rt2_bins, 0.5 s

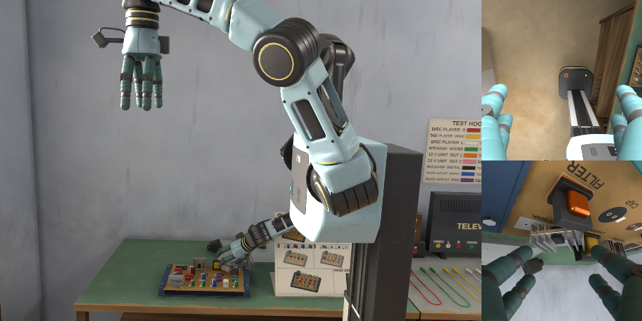R 273 -492 75, 48 -59 -65, 82 56 10, 61, tips 18 -39 131, 19 38 131, -19 39 131, -19 -39 131. L 460 181 680, 0 0 -100, 0 -100 0, 112, tips 19 66 131, 19 -66 131, -19 -66 131, -19 66 131. Base. Camera 308 956 702, -5 -98 -17, -100 4 3

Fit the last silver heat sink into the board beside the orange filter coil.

0 128 128 123 128 128 128 120 128 130 128 128 127 128 128 126 128 128 130 128 128 128 128 128 128 128 0 128 128 128 128 128 128 128 128 128 128 128 128 128 128 128
